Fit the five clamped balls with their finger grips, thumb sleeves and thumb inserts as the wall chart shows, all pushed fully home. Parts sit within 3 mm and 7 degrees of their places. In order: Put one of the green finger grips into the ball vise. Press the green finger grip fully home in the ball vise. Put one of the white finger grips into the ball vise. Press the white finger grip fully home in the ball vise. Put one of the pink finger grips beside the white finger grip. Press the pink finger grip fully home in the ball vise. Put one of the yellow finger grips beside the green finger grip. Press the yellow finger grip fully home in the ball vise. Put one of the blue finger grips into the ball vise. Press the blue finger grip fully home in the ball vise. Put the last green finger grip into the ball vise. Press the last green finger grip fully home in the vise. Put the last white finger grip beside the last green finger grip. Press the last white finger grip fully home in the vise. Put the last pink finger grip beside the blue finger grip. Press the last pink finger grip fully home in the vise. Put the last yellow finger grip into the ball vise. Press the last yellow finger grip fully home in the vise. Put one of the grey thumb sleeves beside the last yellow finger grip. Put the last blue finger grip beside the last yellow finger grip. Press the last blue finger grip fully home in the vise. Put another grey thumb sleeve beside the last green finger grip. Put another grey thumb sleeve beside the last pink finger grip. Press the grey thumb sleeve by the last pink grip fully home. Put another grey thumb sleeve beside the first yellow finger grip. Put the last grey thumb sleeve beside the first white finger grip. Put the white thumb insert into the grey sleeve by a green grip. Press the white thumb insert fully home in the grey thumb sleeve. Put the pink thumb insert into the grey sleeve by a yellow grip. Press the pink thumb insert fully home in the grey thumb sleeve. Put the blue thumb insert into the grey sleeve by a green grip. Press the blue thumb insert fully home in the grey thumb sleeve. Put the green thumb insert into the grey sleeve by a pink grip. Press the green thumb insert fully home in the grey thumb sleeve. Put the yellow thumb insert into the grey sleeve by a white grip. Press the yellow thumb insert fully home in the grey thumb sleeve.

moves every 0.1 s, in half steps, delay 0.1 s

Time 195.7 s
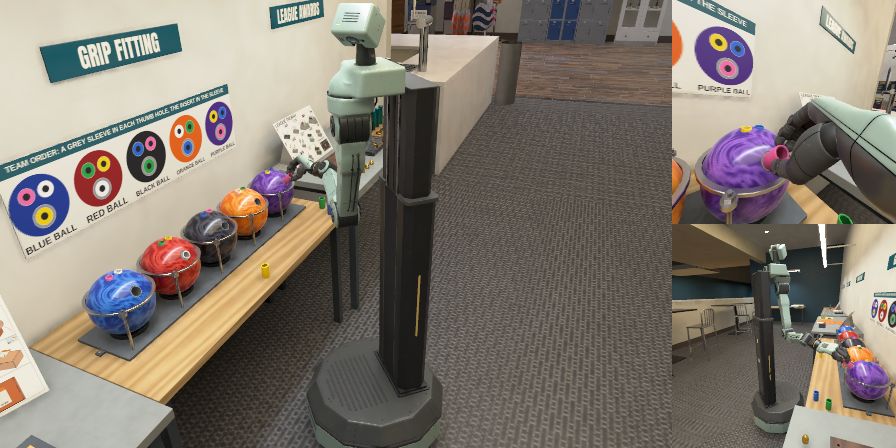C529 R438724783435569531487449585022t519534648i531574650m508575649r487552568e499713658

hold
hold
R495512502505498509500t501507499i499496499m500498499
R488526503509498518500t500501500i500499500m500499500
R486532507509500518500t500499500i500501500m500501500
R482528511
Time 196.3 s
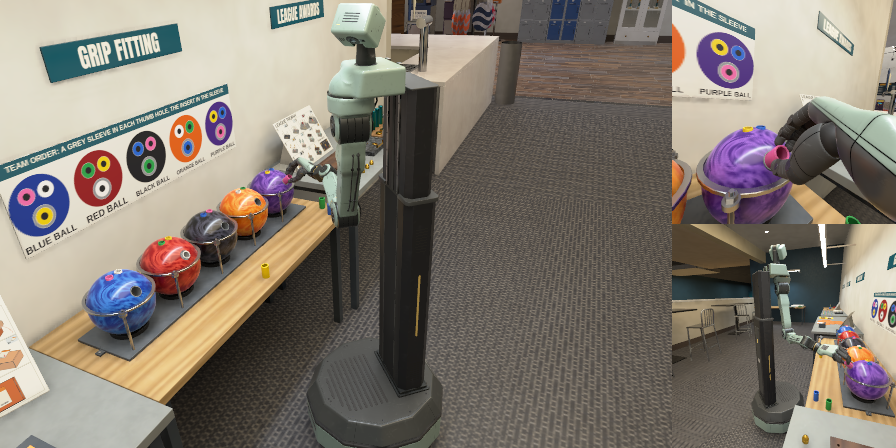C529 R436726784430563533490446583023t519533649i531574650m508575649r487552568e499713658

R480520510501502503500t500500499i500501500m500501500
R487510505t500499500i500501500m500502500
Rt500497500i500504500m500504500
R500502500t501497500i500505500
R503498499m500502500
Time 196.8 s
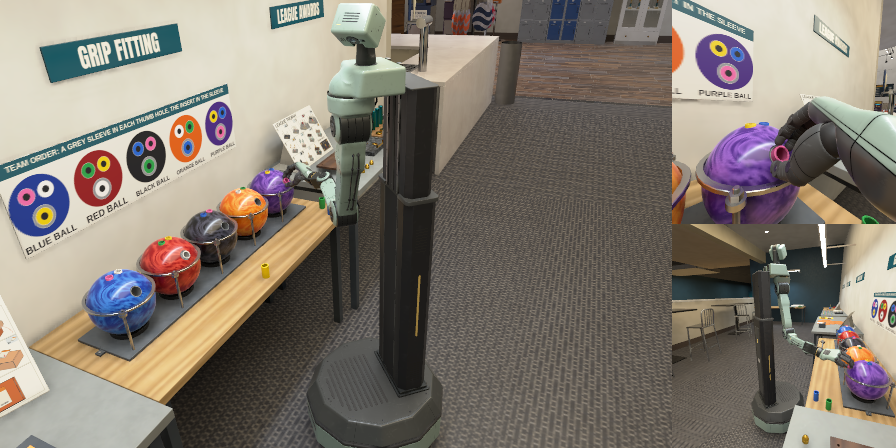C529 R432730786428560535493443582028t519530649i531576650m508578649r487552568e498713659

R511492496t500501500
R512488497t500502500i500502500m500501500r500498504
R507486508r500497507
R500490513r500497508
R493500510r500499507
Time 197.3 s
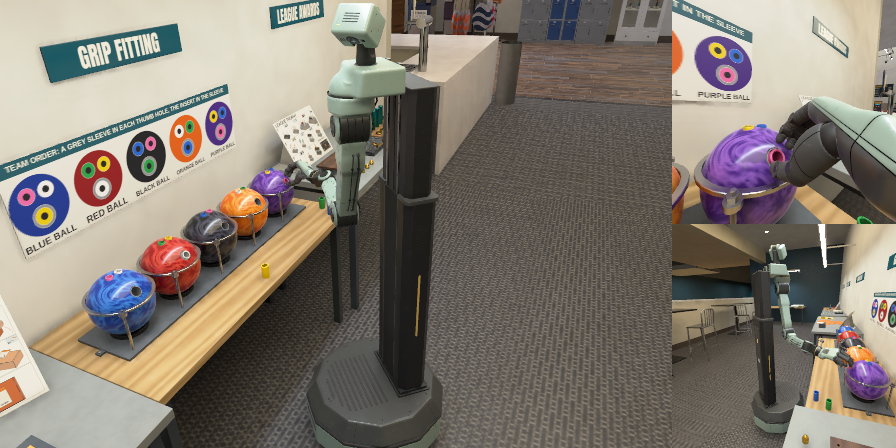C529 R434728786428560535493443582032t520530648i531581650m508581649r487550571e498713659

R491506505r500500505
R495502502r500500503
hold
hold
R516504499496502494500t500499501i500502500m500502501
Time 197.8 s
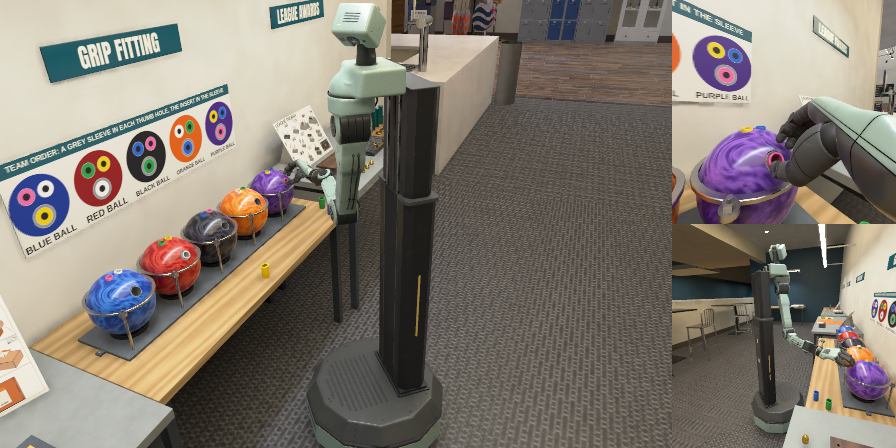C529 R434728787428560535493444582032t519530648i531581650m508581649r487549579e498712661

R537506497492504488500t500495501i500505500m500506501
R548516500487506481500t500494500i500506500m500507500
R554526503483508475500i500505500
R557532506483510470500
R558536507481510469500
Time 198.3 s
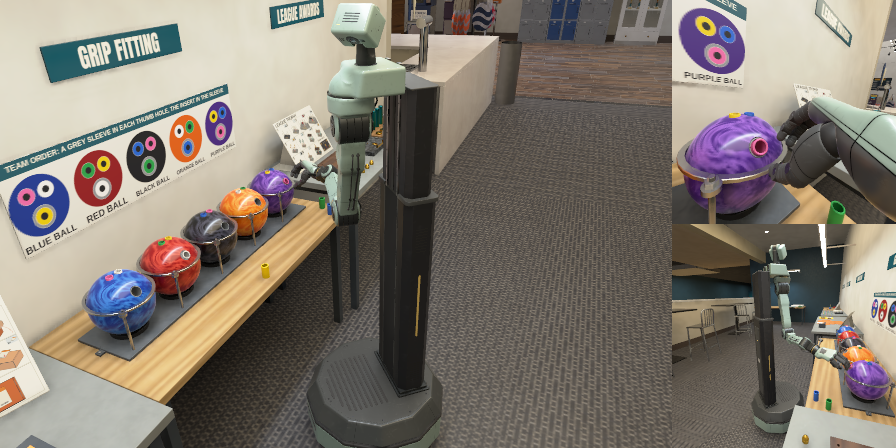C529 R446734787441575530488455589044t519524649i531588650m508588650r487549579e500712660

R558534507481510469500
R558534507481510469500
R557536506481510469500
R556536508481508469500
R556536508481508469500
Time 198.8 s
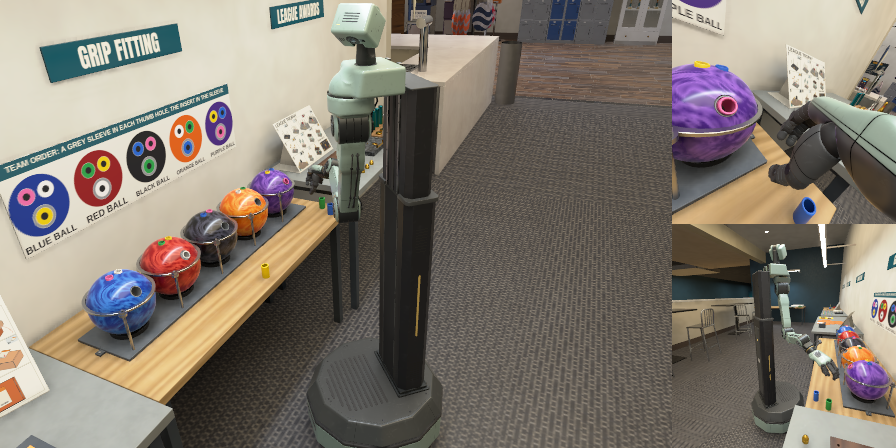C529 R461743789465591521487473596045t519524649i531588650m508588650r487549579e500711664

R554536507481510469500
R554536507481510469500
R549536507483508470500
R537534506487506476500
R524532505490504484500
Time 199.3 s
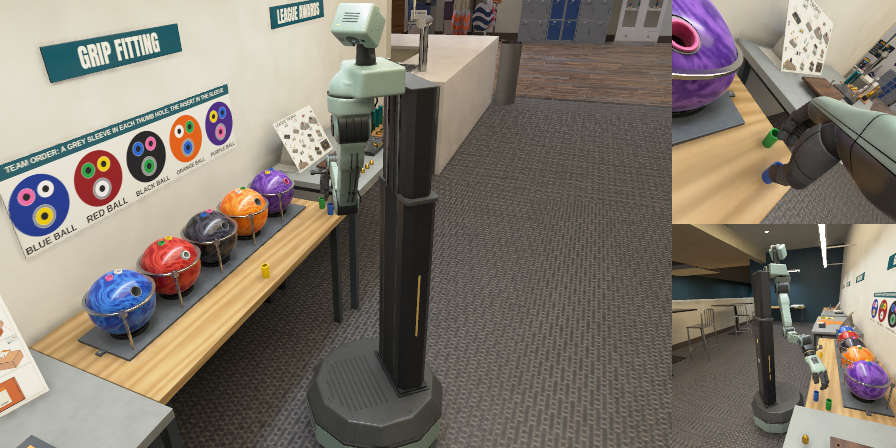C529 R478754790493600505491494599045t519524649i531588650m508588650r487549579e499707673

R513522501
R503508499
R499502497501500498500
hold
R499500502
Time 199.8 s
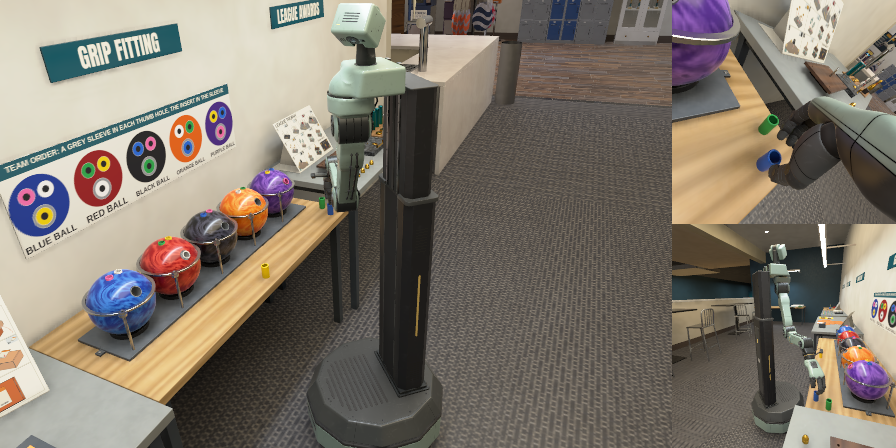C529 R482759790500600500493500600045t519524649i531588650m508588650r487549579e499705675

hold
hold
hold
hold
hold
R501514498t500505500i500496500m500497500
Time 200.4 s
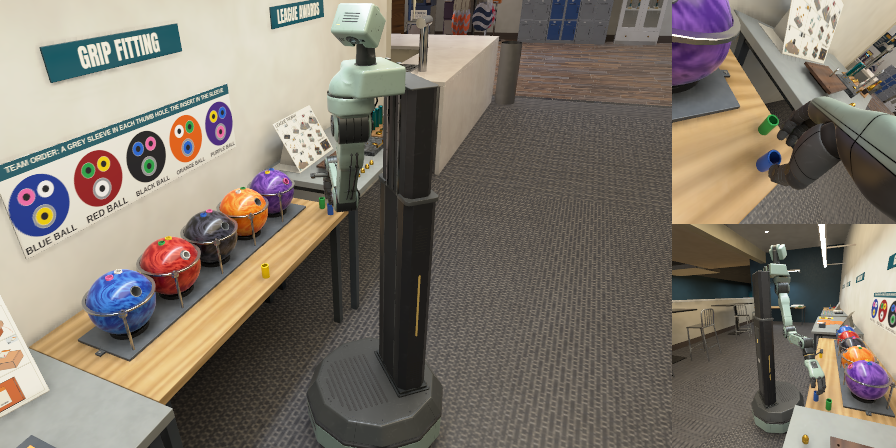C529 R482759791500600500493500600045t519524649i531588650m508588650r487549579e499705675

R503528497t500506500i500494500m500495500
R503530497t500506500i500494500m500495500
R500522500t500505500i500494500m500495500
R500514500t500504500i500494500m500495500
Rt500504500i500494500m500495500
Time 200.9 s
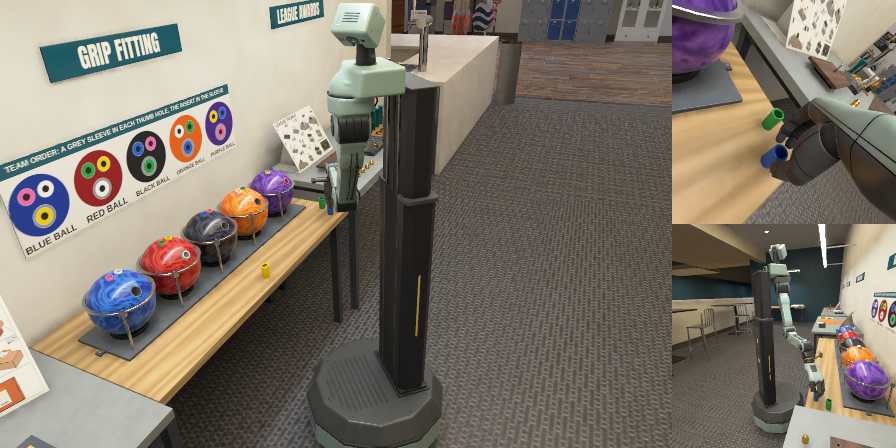C529 R482766790500600500492500600031t520531649i531580650m508582650r487549579e499706675

R500500500t500504500i500494500m500495500
Rt500501500i500497500m500495500
Rt500499500i500499499m500495500
Rt500502499i499497499m500499500
Rt501508498i499495499m500499499
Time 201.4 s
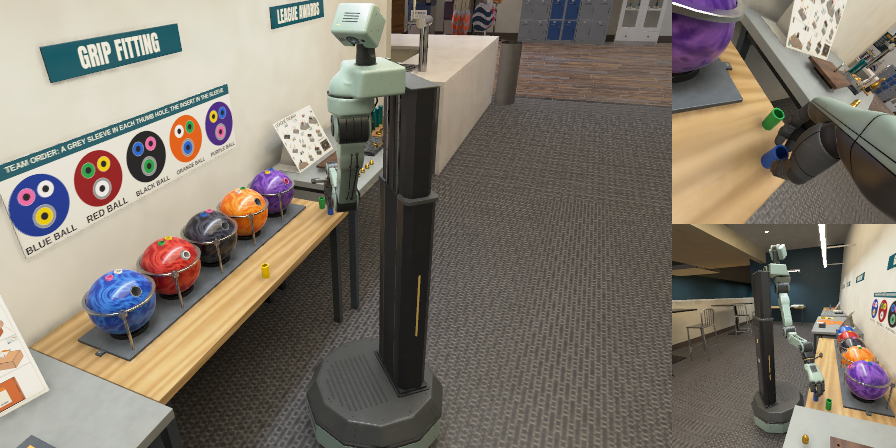C529 R482766790500600501493499600025t519532649i531576650m508575650r487549579e499705675

Rt501513497i499494499m500498498r500500496
Rt501511498
Rm500496499
Ri499494498r500500497
Rr500500497
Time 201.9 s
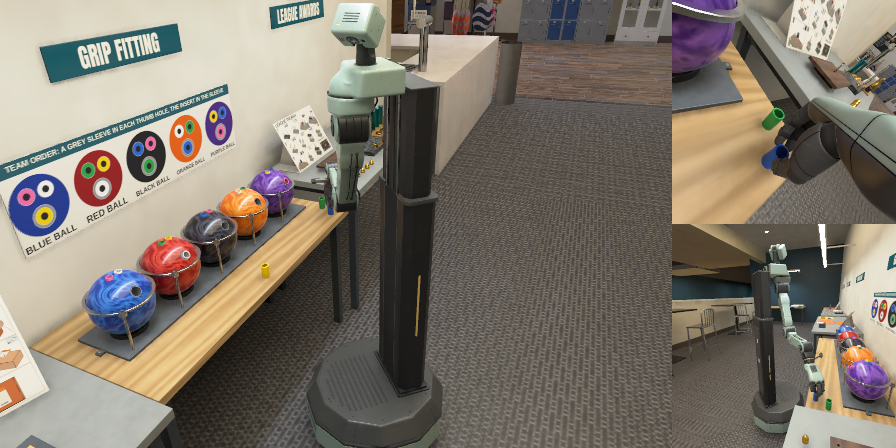C529 R482766790500600501493500600022t519534649i531575650m508576650r487549575e499706675

R501500498t502511497i499493498r500500497
Rr500501497
Rr500501497
Rm500496498r500501497
Rr500501497
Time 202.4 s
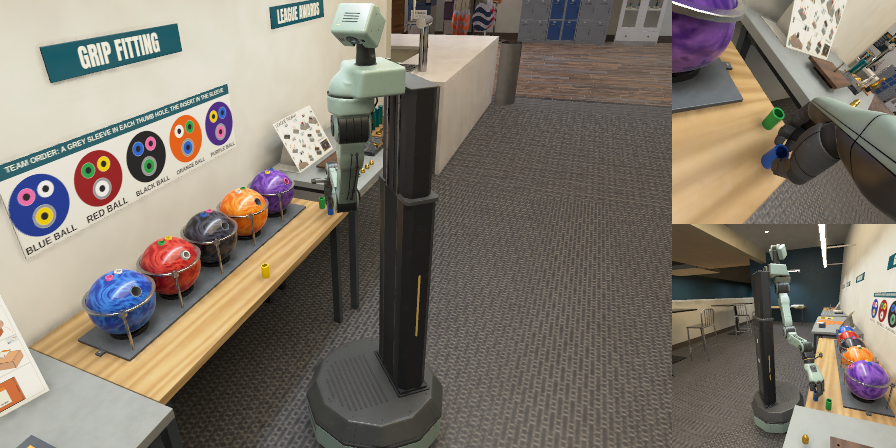C529 R482766790500600501493500600022t519534648i531575650m508576650r487550570e499706675

Rt502512497
R495488496499500502500m499495498r499502499
R488466488500500504500
R473452472505500509500
R455450450509500515500t502513497i499492498
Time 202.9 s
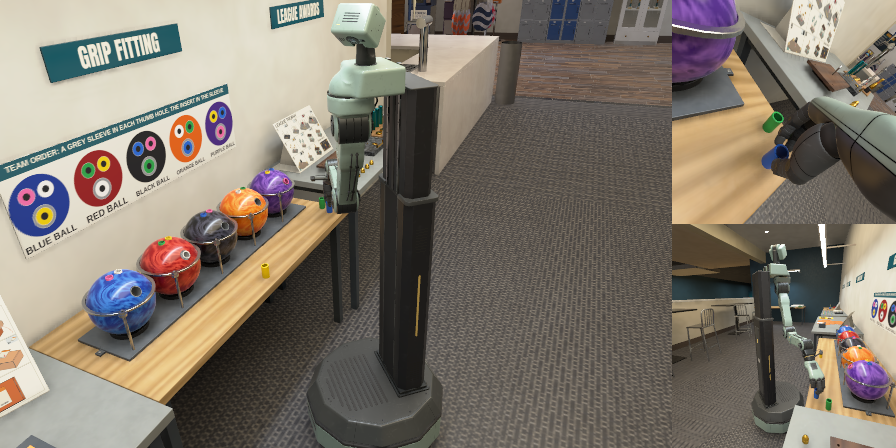C529 R480761788498600501493498600022t519534648i531575650m508575649r486552568e499706673

R442454436509500519500
R437458431508500521500
R436460433508500521500
R436460433510500522500
R437460431510500522500
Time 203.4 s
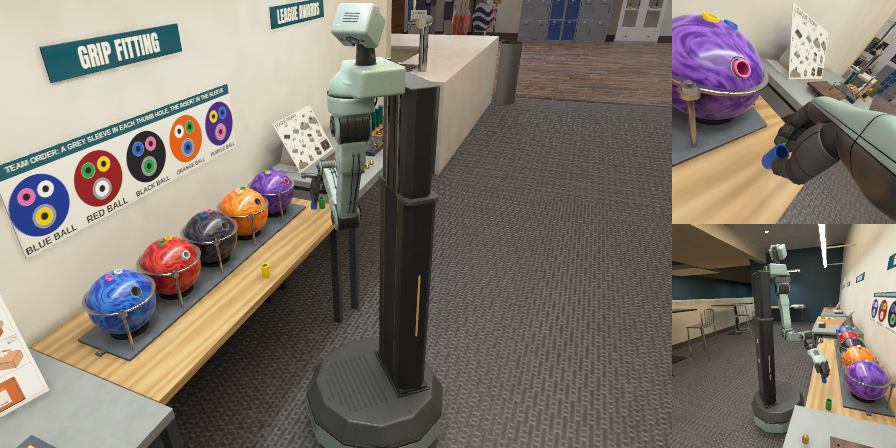C529 R463748771480597511494488599021t519535648i532575650m508575649r486552568e499714655

R435460430510498522500
R434460432509498524500
R436460433509500524500
R436460433508500521500
R434460432510498522500
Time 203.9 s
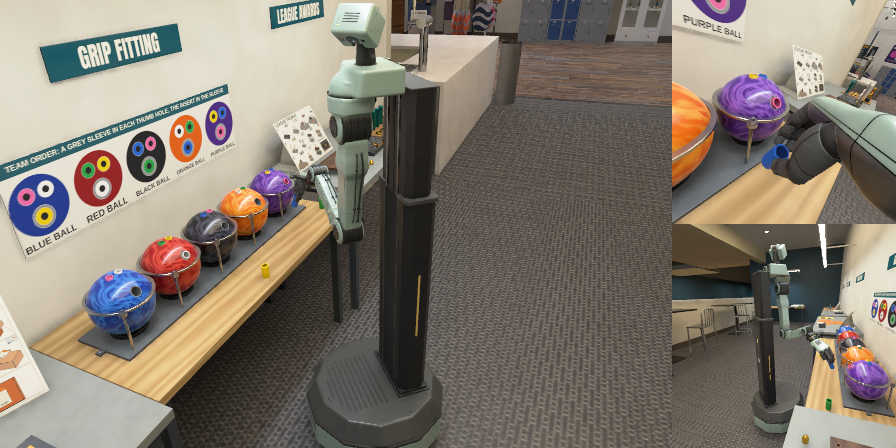C529 R444736753460589520498477597021t519535648i532575650m508575649r486552568e501718637

R434460432510498522500
R436460433510500522500
R437462436510500522500
R437464436510498522500
R442472445507498519500
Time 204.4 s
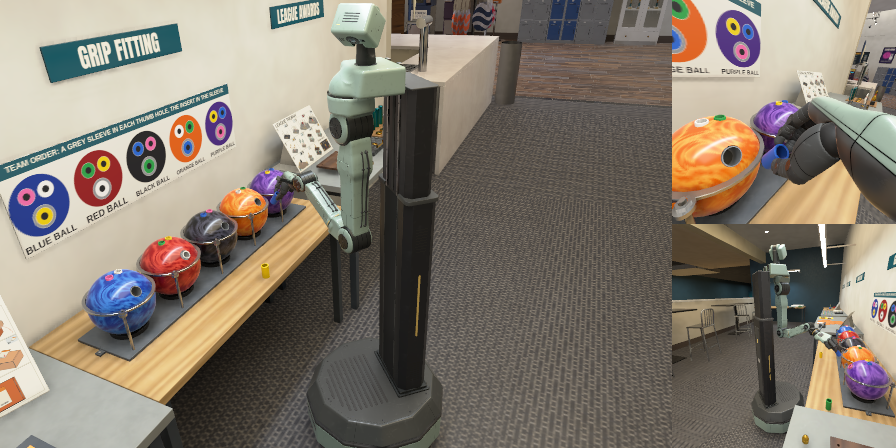C529 R425725734444577529504468595021t519535648i532575650m508575649r486552568e506719623

R451484462505498513500
R466494482502498510500
R485500495
R496502500
R499502502
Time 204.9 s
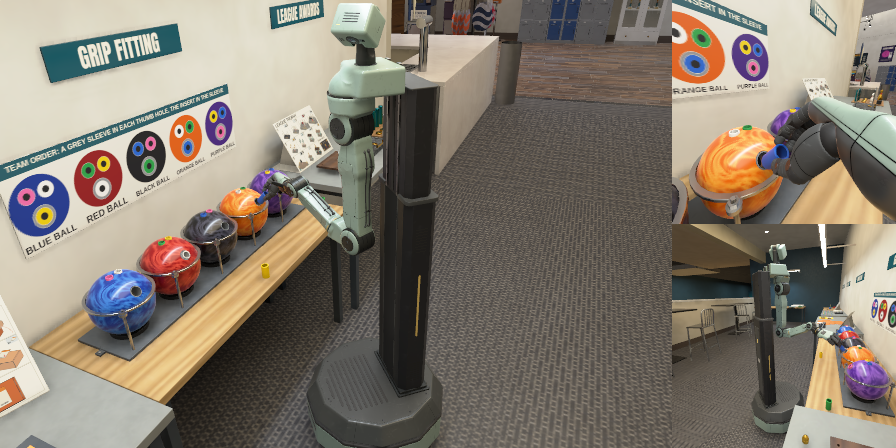C529 R416721728436571531506465594021t519535648i532575650m508575649r486552568e508719621

hold
hold
hold
R497502501502500501500
R497504503503502503500
R495508502505502504500i498491497
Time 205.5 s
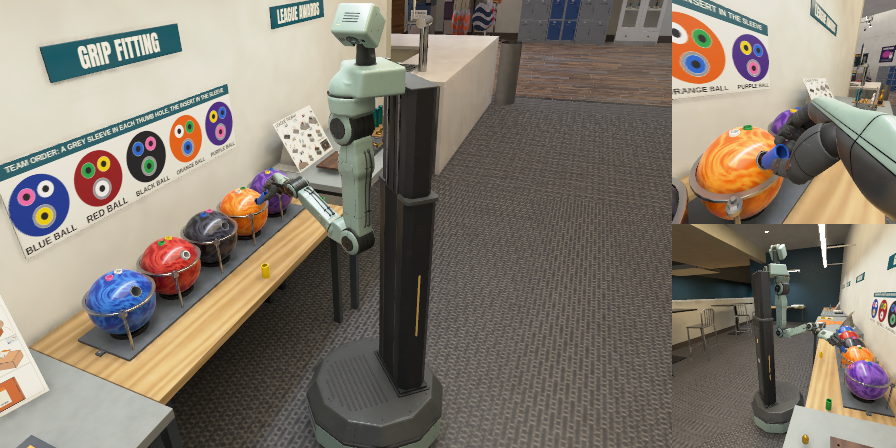C529 R415722728436570531506464593021t519535648i532575650m508575649r486552568e508719621

R495510502505500504500
R494508504503500503500
R491502505
R491502505
R494504504
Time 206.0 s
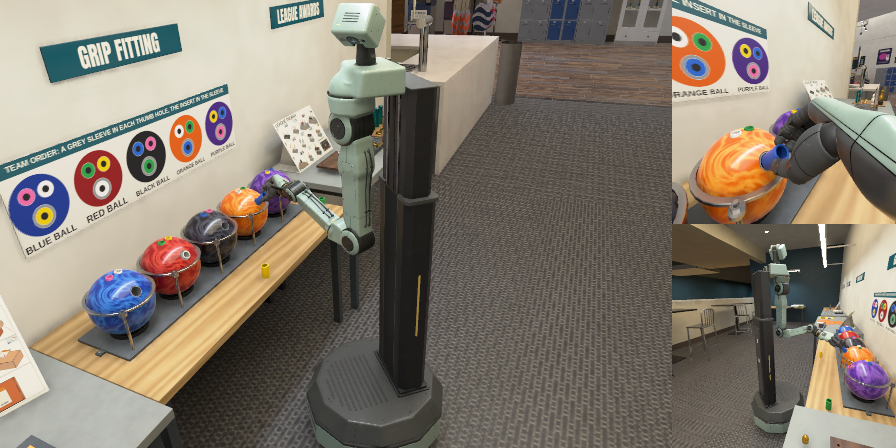C529 R413723729434567533508462592021t519534648i531575650m508575649r486552568e508719621

R497504501
R498502499
hold
hold
R493518506505500513500t502510498i498494498m500497499
R487534509510500522500t501503500i499498500m500499500
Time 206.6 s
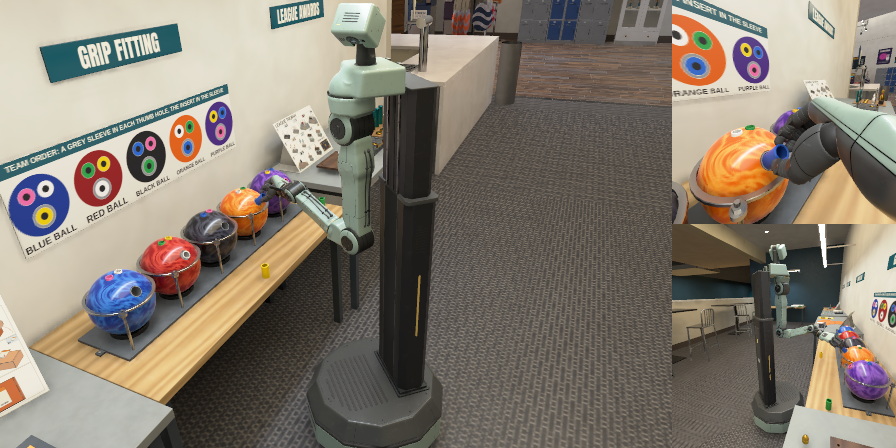C529 R412724729434567533508462592021t519534648i531574650m508575649r486552568e508719621

R481536509508500517500t500499500i501500500m500501500
R476526509i501500500
R484514506i500501500m500501500
R495504502t500499500m500501500
Rt500497500i499503500m500503500
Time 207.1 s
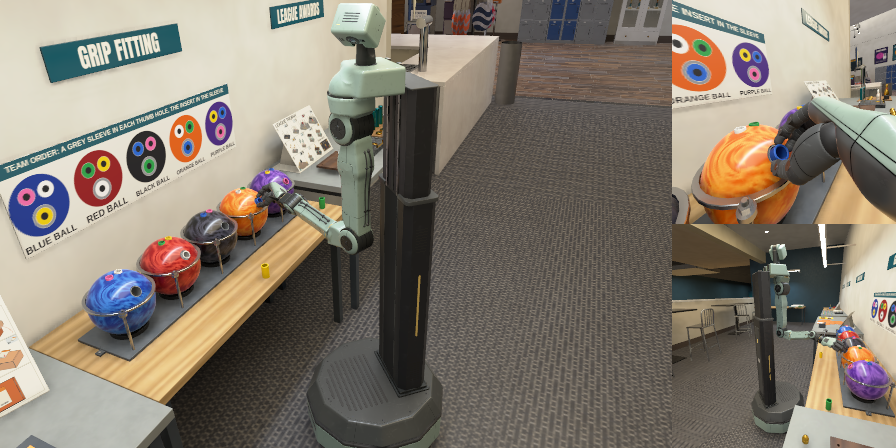C529 R407731732427558537513459590025t519532649i532576651m508577649r486552568e507719622

R503498499t500496500i500504500m500504500
R509494495t500498500m500503500r500499501
R513488495t500501500i500503499r500498505
R509488504m500501500r501497508
R504490515r501497508
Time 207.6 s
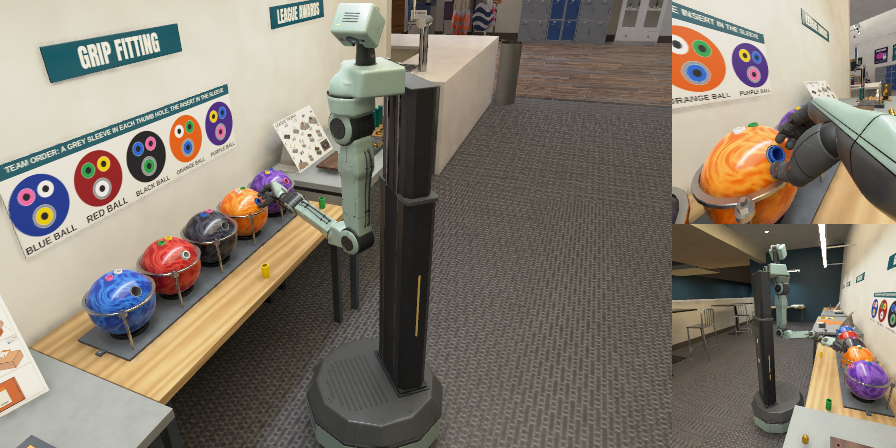C529 R409729731427558536513459590032t519530649i531581650m508581650r486550571e508719621

R497498516r500499506
R491504509r500500504
R495504502
Rt501500500
hold
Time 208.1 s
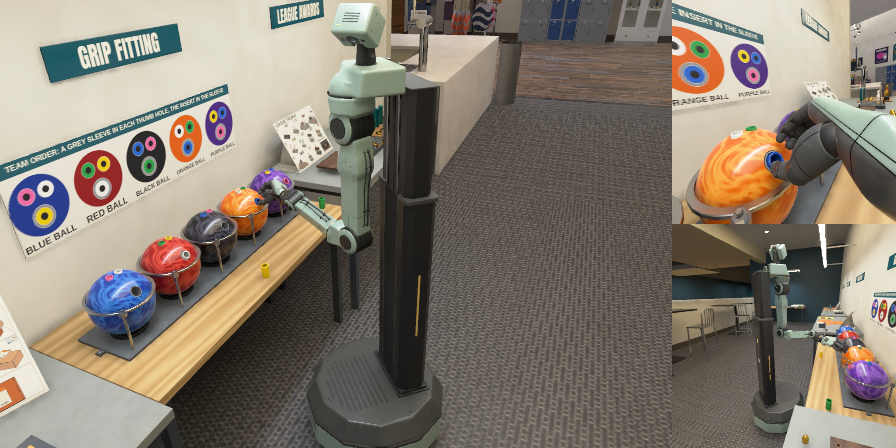C529 R409729734427558536512459590031t519531649i531582650m508581650r487549579e506719623

hold
hold
R519498511498500495500t501497500i500502500m500503500
R544498525494502489500t501492500i499506500m500506500
R561504544492502483500m500506500
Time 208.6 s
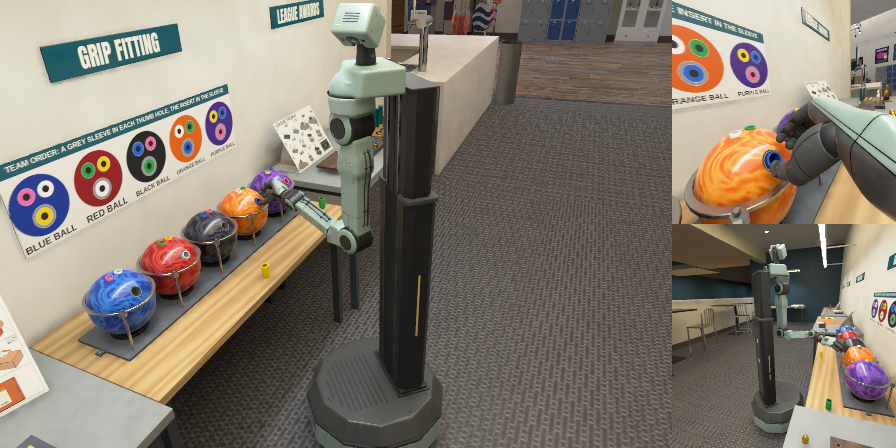C529 R410729735428559536512459591032t520530649i531582650m508582650r487549579e506719623

R569510560490502480500t500496500i500504500
R569516569487504476500
R568520573488504474500
R565522574488502474500
R564524576488504474500
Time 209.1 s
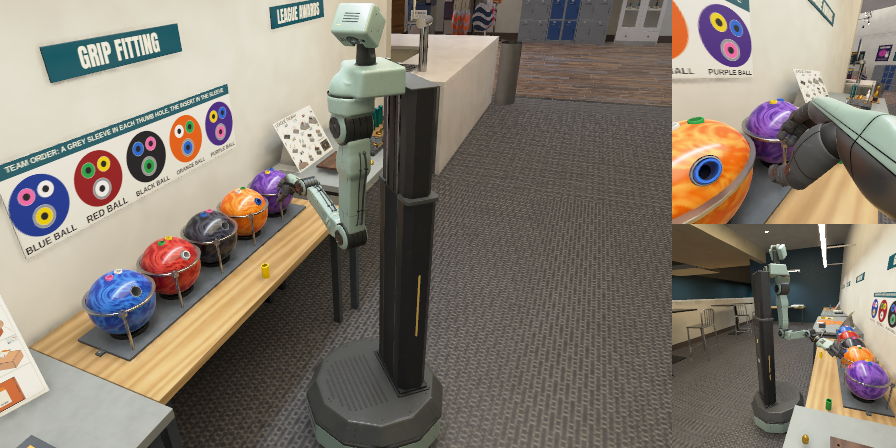C529 R429733751442576530506467594045t520524649i531588650m508588650r487549579e502719630

R561524577488504474500
R561526579486504474500
R557528581486504474500
R555530581488504474500
R553530582488504474500
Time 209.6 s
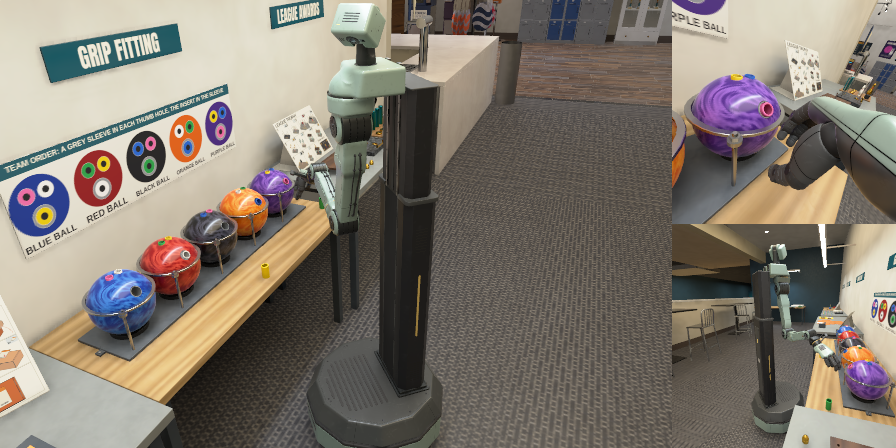C529 R449742775464592518502481598045t520524649i531588650m508588650r487549579e496714656

R551530581488502474500
R549532580488502473500
R547532579488504473500
R542528572489504477500
R537526563491502481500
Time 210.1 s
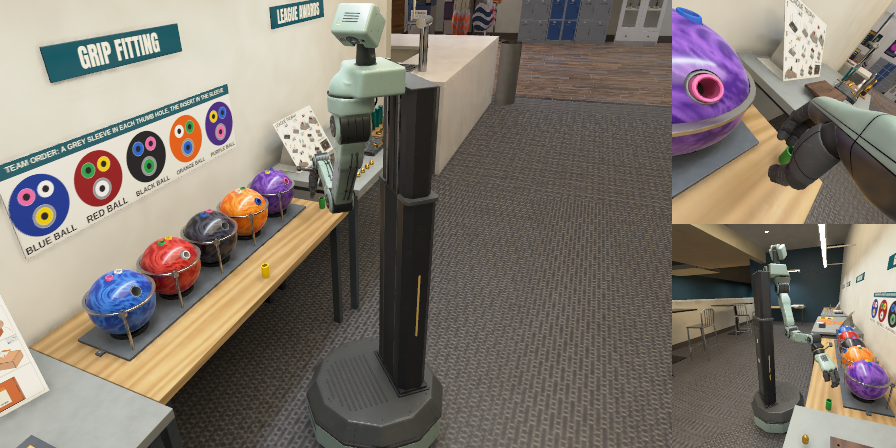C529 R464752797488599506501494600045t520524649i531588650m508588650r487549579e493701681

R533526553493502481500
R525528540495502487500
R514526526498502490500
R503516512
R498506504
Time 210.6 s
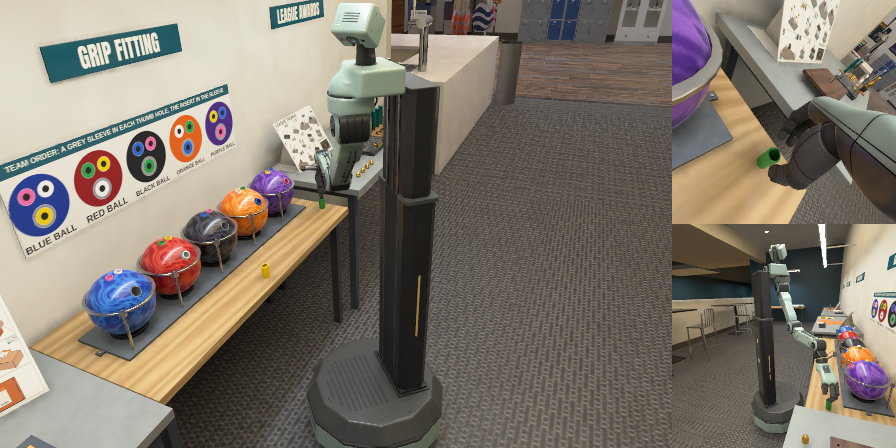C529 R472759808500600499502501600045t520524649i531588650m508588650r487549579e492691694

hold
hold
R498500499
hold
hold
R498514499t500502500
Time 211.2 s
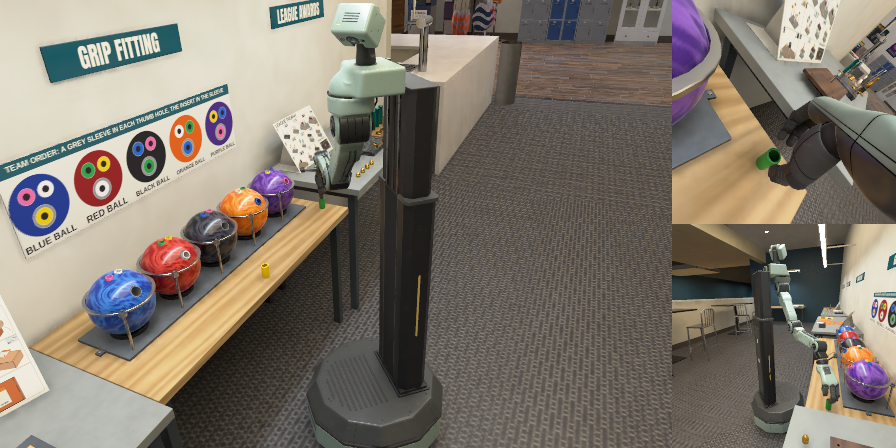C529 R471759808500600500502500600045t520524649i531588650m508588650r487549579e492690694

R498528499t500505500i500496500m500496500
R500530500t500505500
R499522502t499504500i500496500m500496500
R500514500t499504500i500496500m500496500
Ri500496500m500496500
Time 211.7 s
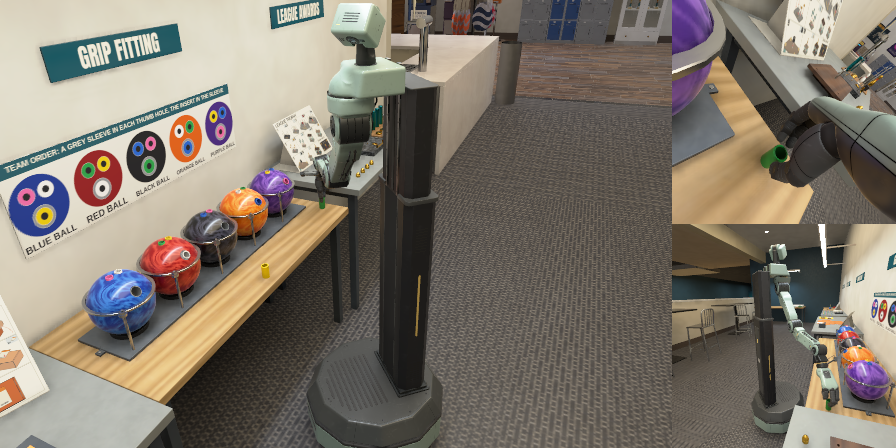C529 R471765808500600500502500600036t520529649i531584650m508584650r487549579e491689696

Rt500504500i500496500m501496500
Rt500504500i500496500m501496500
Rt500504500i500496500m500496500
Rt500504500i500496500m500495500
Rt500499500i500496500m500501500
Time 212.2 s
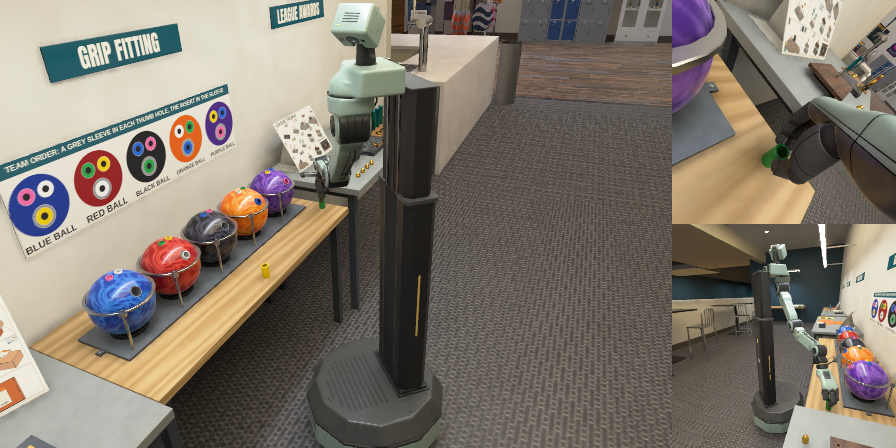C529 R471766808500600500502500600025t519534649i531578650m508578650r487549579e491689696

Rt500503499i499500500m500499499
Rt501509498i499498499m500497499r500500498
Rt501513497i499497499m499495498r500500496
Rt501509498m500496499
Ri500495499m500495499r500500497
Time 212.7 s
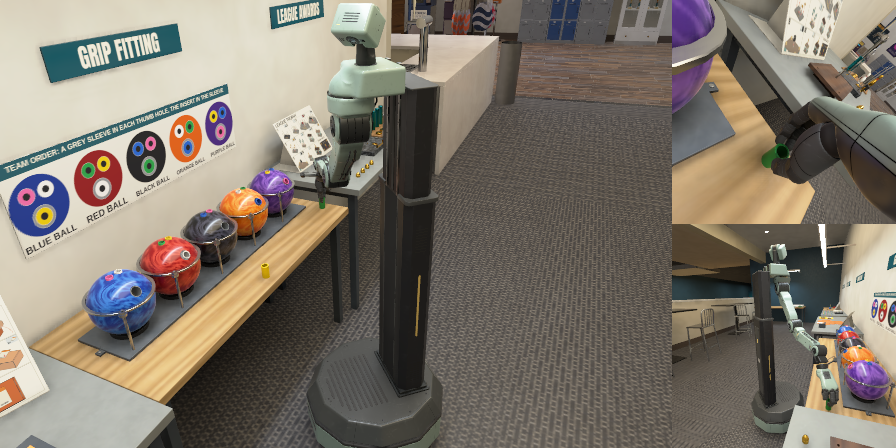C529 R471766808500600500502500600022t520536648i531577650m508577650r487549576e491689696

R499498497t501508498r500500497
R493482486501500503500t500509498m500495498r500500497
R486464474502500505500r500501497
R478460457503500508500t501510498m499495498r500501497
R470468440503500508500t501512497i499495498m499494498r500501497
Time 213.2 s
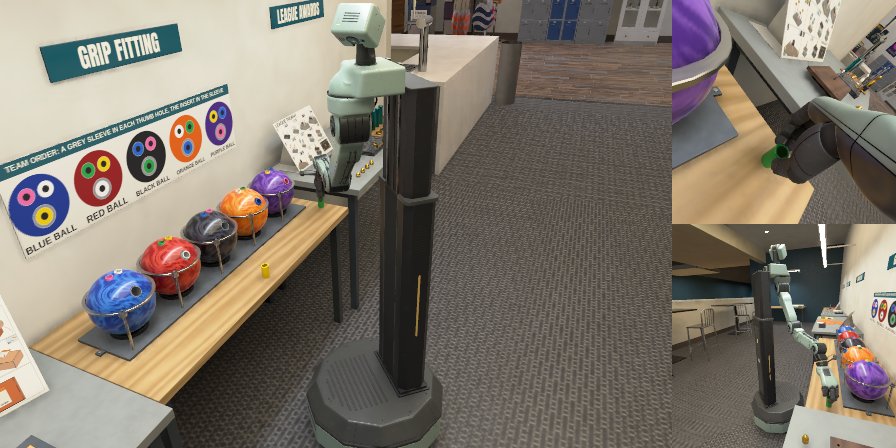C529 R470762805499600501502499600022t519535649i531576650m509577650r487549572e492694691

R466474431503502508500r500501497
R460474424504502511500
R457476416503500512500r500501498
R455476411502500514500
R453474410504502515500
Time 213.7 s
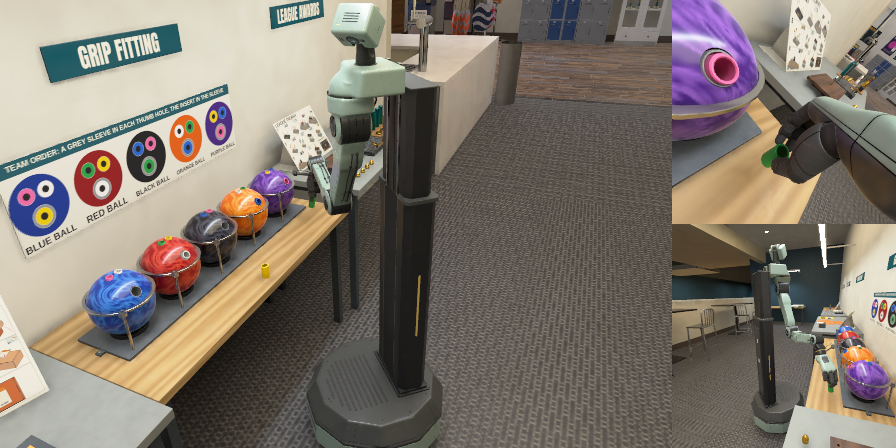C529 R458753784488599506503494600022t519536649i531576649m508577650r487551568e493710665

R452474409505502513500
R452476408503502512500
R452476409502502514500
R452474409502500514500
R452474409505500513500
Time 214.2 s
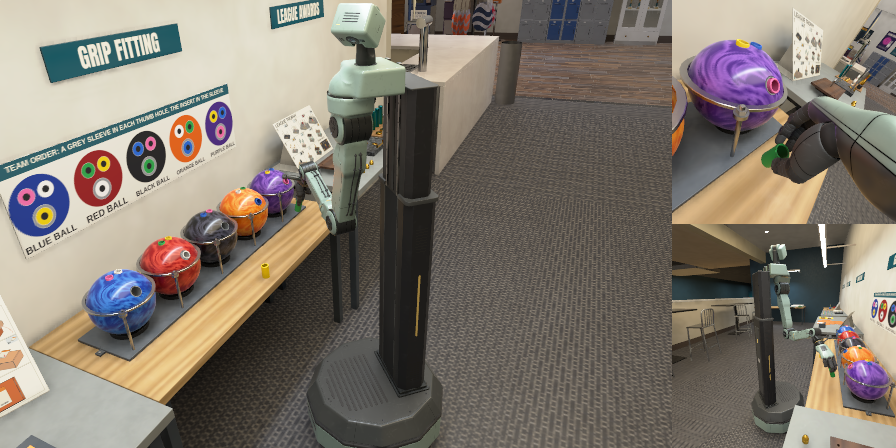C529 R446746761477597512506490599022t519536649i531576649m508577650r487551568e495716648

R452474409505502513500
R452474408504500515500
R452476409504500515500
R452476409502502514500
R451474411502502514500
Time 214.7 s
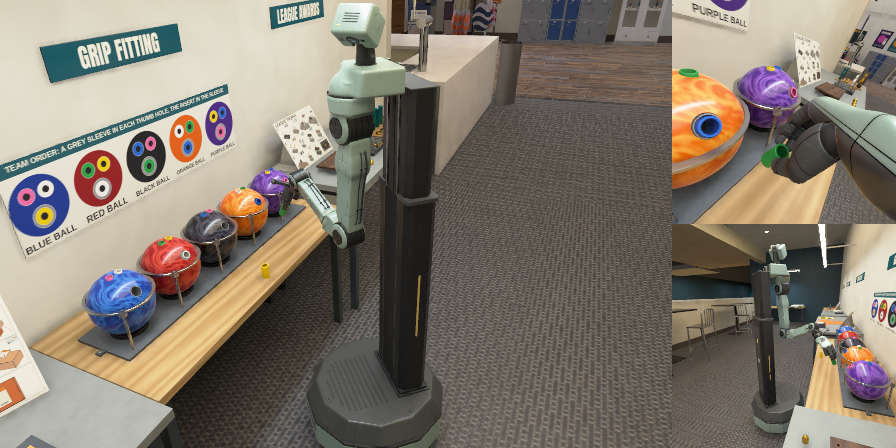C529 R432739736465592517509485598022t519536649i531576649m508577650r487551568e501719630

R449474410505500513500
R449476410505500513500
R448476412504500515500
R445474413504500515500
R444474412504500515500
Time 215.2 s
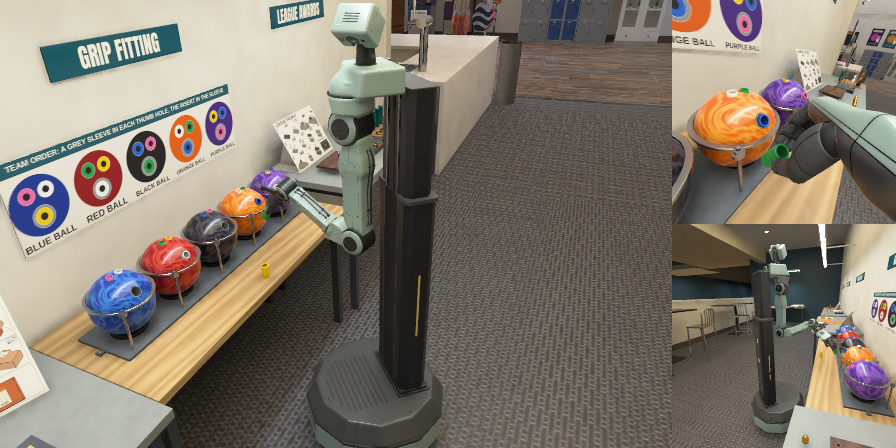C529 R416730709453585523514481597022t519536649i531576649m508577650r487551568e511719621

R444478412504500515500
R444476412506500516500
R443476414506500516500
R440478415504498515500
R441482422505498513500
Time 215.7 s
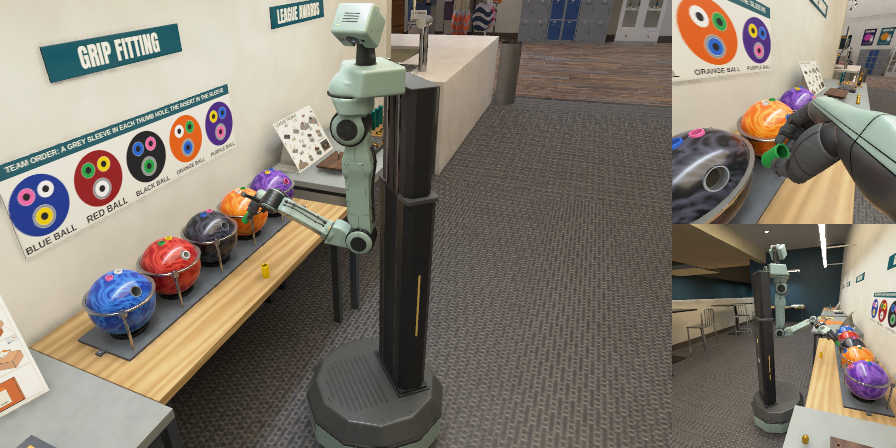C529 R402724687443577529518477596022t519536649i531576649m508577650r487551568e511719623

R449490443504500511500
R461498465501500507500
R477502483500498504500
R491502496
hold
